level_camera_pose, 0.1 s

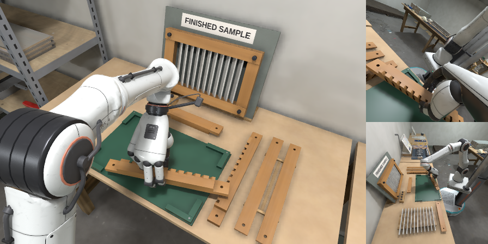R -67 659 431, 4 100 0, -25 1 -97, 34, tips 22 40 176, 33 95 177, 9 95 177, -14 61 80, -31 60 72. Base. Camera 736, 0 71 70, 100 0 0
R483665358504600500475501403034t500500500i500500500m500500500r500500500l500500500 B500500500

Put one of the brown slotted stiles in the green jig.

R471665360503600499460500408019t502527492i498486496m500486495l501500500
